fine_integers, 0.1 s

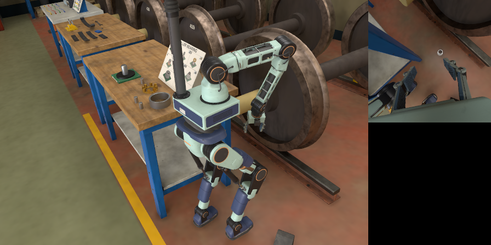R 384 81 601, 24 35 -91, 84 -54 1, 86. Base. Camera -770 -1048 1730, 42 72 -55, 83 -55 -9
38441,8140,60135,-25331,-13807,-5673,8584,0,0,0

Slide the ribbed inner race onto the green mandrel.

38429,8140,60136,-25329,-13805,-5687,8587,5691,-354,5
